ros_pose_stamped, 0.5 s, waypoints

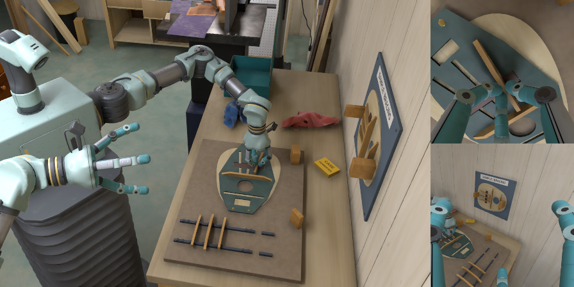R 408 69 460, 46 88 -7, 82 -46 -33, 142, tips 0 -82 147, 71 41 147, -71 41 147. L 324 591 49, 5 3 -100, 89 45 6, 3, tips 0 14 147, 6 -5 146, -6 -5 146. Base. Camera 962 -255 1033, -54 54 -65, 71 71 0
right_pose: {position: {x: 0.4085, y: 0.0692, z: 0.4602}, orientation: {x: -0.682, y: -0.268, z: -0.514, w: 0.447}}
right_gripper: {position: 0.1421}
right_thumb: {thumb_x: 0.0000, thumb_y: -0.0818, thumb_z: 0.1467}
right_index: {index_x: 0.0707, index_y: 0.0408, index_z: 0.1467}
right_middle: {middle_x: -0.0707, middle_y: 0.0408, middle_z: 0.1467}
left_pose: {position: {x: 0.3235, y: 0.5908, z: 0.0490}, orientation: {x: 0.525, y: 0.850, z: 0.028, w: 0.012}}
left_gripper: {position: 0.0031}
left_thumb: {thumb_x: 0.0000, thumb_y: 0.0136, thumb_z: 0.1469}
left_index: {index_x: 0.0060, index_y: -0.0046, index_z: 0.1458}
left_middle: {middle_x: -0.0058, middle_y: -0.0048, middle_z: 0.1458}
base: {forward: 0.0000, left: 0.0000, turn_left: 0.000}

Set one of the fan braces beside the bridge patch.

right_pose: {position: {x: 0.4082, y: 0.0692, z: 0.4603}, orientation: {x: -0.682, y: -0.268, z: -0.514, w: 0.447}}
left_pose: {position: {x: 0.3241, y: 0.5903, z: 0.0424}, orientation: {x: 0.525, y: 0.851, z: 0.027, w: 0.012}}
left_gripper: {position: 0.0000}
left_thumb: {thumb_x: 0.0000, thumb_y: 0.0043, thumb_z: 0.1427}
left_index: {index_x: -0.0032, index_y: 0.0021, index_z: 0.1400}
left_middle: {middle_x: 0.0037, middle_y: 0.0022, middle_z: 0.1399}
